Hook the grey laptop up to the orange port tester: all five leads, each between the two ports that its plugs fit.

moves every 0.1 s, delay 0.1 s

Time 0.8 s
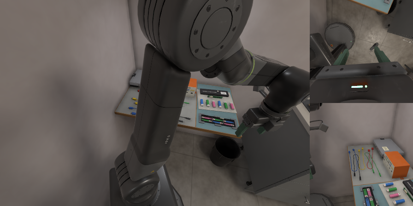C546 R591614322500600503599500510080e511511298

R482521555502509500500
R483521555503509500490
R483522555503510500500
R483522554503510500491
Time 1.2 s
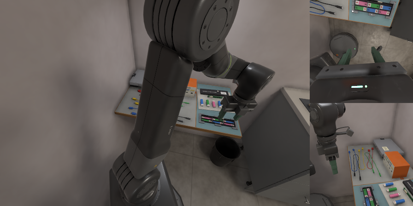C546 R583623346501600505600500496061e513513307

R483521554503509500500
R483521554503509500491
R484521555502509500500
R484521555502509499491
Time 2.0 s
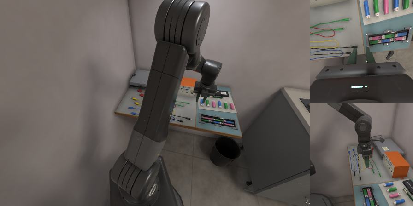C546 R569643395503599511595500468026e517524335

R489514538502506499500
R492509525502504499500
R496504513
R498501504501501500500
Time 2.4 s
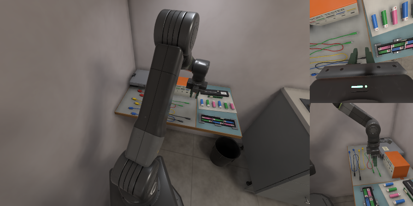C546 R565649410506599512592499460023e516531347

hold
R500499499
hold
hold
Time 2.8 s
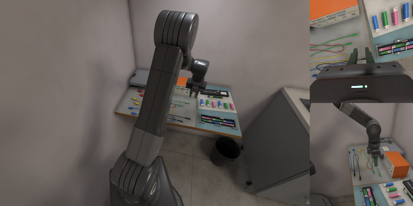C546 R565649411506599513591500460023e516532348

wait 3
R499498498
hold
R499498498
hold
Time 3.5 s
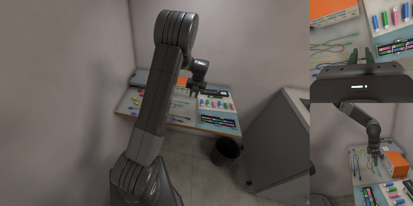C546 R565649410506599513592500460023e516532347

hold
R498500500500505500500
R496502501500511500500
R494503502501518500500
R492504503502526499500
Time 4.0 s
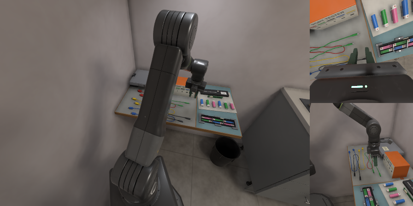C546 R564650411507599512588500452023e516532348

R490505503501531499500
R490506503501532499500
R490506503501533498500
R490506503501533498500
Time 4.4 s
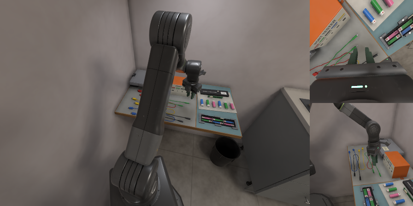C546 R560653413514599509554500416023e512533352

R489506503501533498500
R489506502501534498500
R489506503500533499500
R490506503500531499500
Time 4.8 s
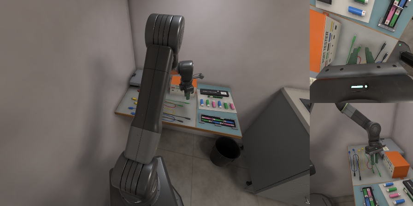C546 R556655414519598502512500401023e509535355

R490510502500525499500
R490513501500518499500
R491516502500510499500
R492517502
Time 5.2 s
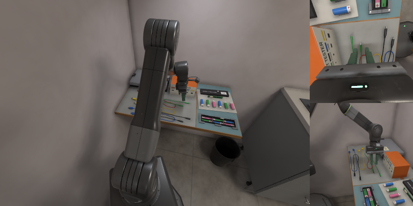C546 R552660416520598494473499404023e507540360

R495514501
R497509500501500500500
hold
R499501499
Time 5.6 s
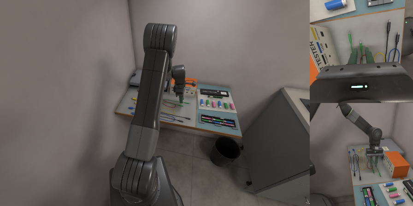C546 R550666417520598494470500405023e507543364

hold
hold
hold
R500502499
R500507499
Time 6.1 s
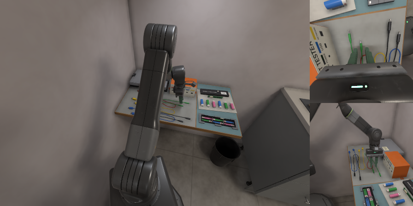C546 R550667417520598494470500405023e507543364

R500514499
R500518499
R500517499
R500515499
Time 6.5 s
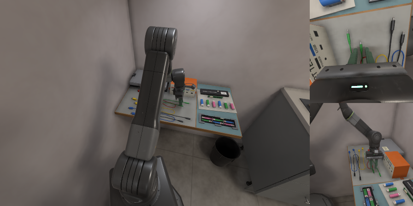C546 R550673417520598494470500405023e508547367

R499510499
R499506499
hold
hold
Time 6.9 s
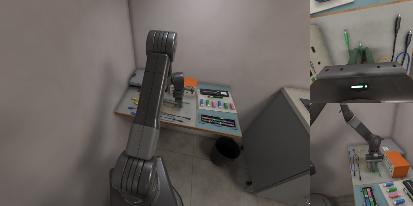C546 R550678417520598494470500405023e509550369

R500499499500500500477
hold
hold
hold
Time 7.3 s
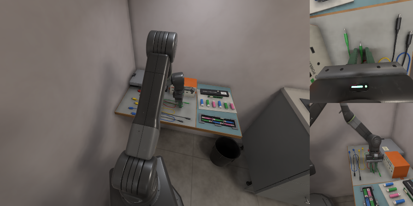C546 R550678417520598494470500405009e509550369

hold
hold
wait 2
R499492500
R499485500500499500500
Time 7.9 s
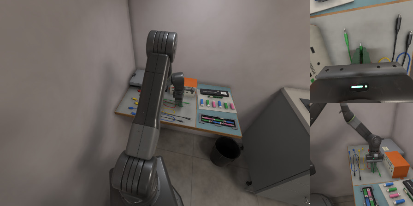C546 R550678417520598494470500405008e509550369

R497476500500497500500
R494471501500493500500
R488472504500484500500
R481477507500476500500
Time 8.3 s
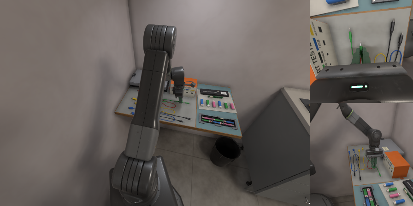C546 R548667418520598496479500402008e507544365

R476482510500470499500
R473486511500466499500
R471491512500464500500
R470496513500464500500
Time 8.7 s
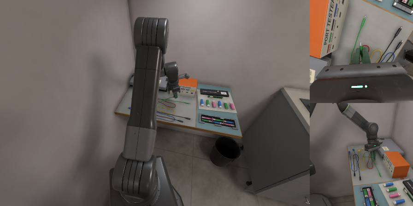C546 R538660423521598505527500404008e500538360

R470498513500464500500
R470499513500464500500
R470499513501465500500
R470500513501465500500
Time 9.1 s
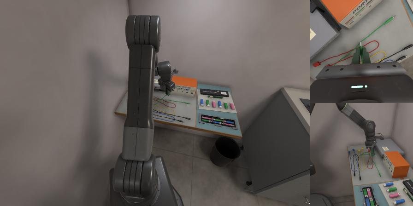C546 R525660429515598516574499432008e494537359

R472503513500468500500
R477506515500473500500
R484511517500482501500
R492515517500491501500
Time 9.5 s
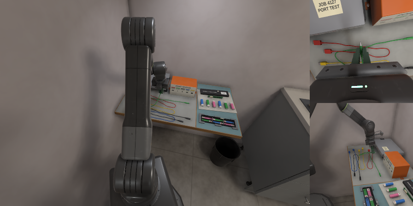C546 R513662436507598521596500471008e490538361

R498514515
R500508512
R501503508
R501501505
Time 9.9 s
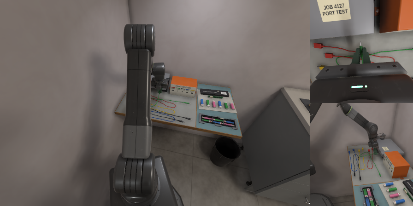C546 R512668443505598521597500475008e490544367

hold
R500499500
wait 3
R500499500
R501499501
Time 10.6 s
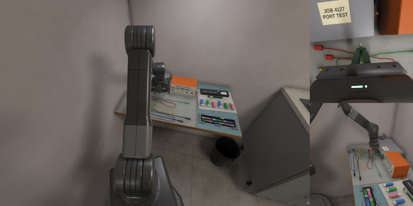C546 R513668444505598521597500475008e491546368

R502499503
R502498505
R502499507
R502499508
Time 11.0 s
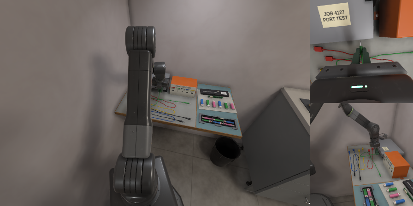C546 R514668446505598521597500475008e491547369

R502499510
R503498511
R503498512
R503499513
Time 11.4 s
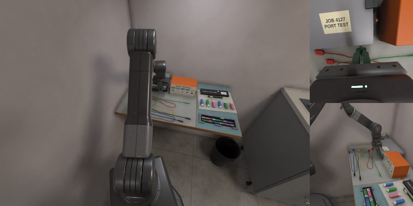C546 R515668449505598520597500475008e492549371

R502499511503500499500
hold
R501498505
R500498501
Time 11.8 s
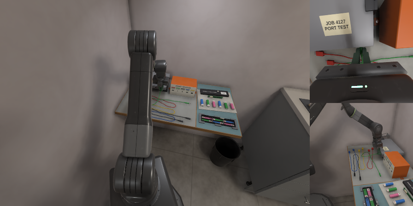C546 R515668451505598519597500475008e492550373

R499498498
R499498496
hold
hold
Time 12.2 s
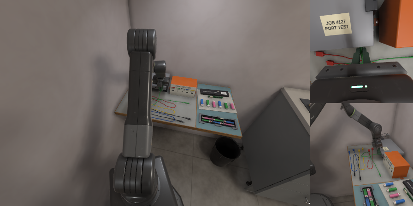C546 R515668449505597522597500475008e491549370

R499498496500500500510
hold
hold
hold
R499498496
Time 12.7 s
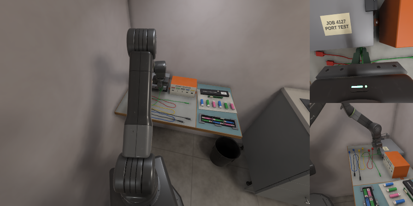C546 R515668449505597522597500475014e491549370

hold
R499498500
R499494498
R500488496
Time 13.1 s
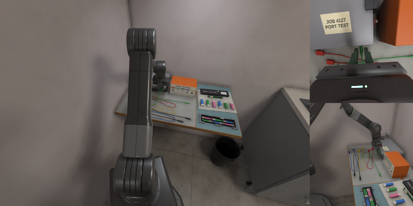C546 R515667449505597522597500475018e491548370

R505482493500505500500
R511480489500512500500
R520485486499521500500
R528491484499529500503
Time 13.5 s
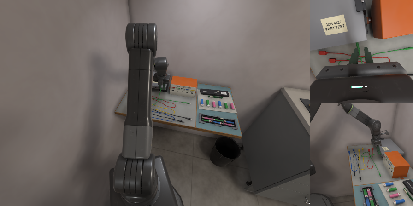C546 R520660445509598520591500458018e493543366

R533496483500533500500
R534497482500534500500
R534498482500535500500
R534498483500535500504
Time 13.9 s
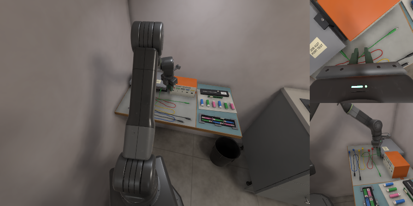C546 R533658438516598514563500422021e497542364

R534498482499535500500
R533498482500535500500
R533498482500535500500
R532498482500534500500
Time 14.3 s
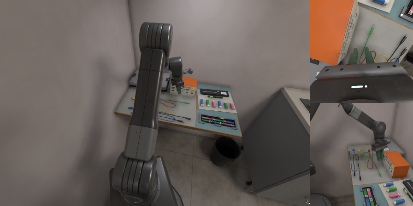C546 R548658431520598503514500401022e504543364

R528502484500529500500
R523508487500522500500
R516514491500513500500
R510517494500505499500
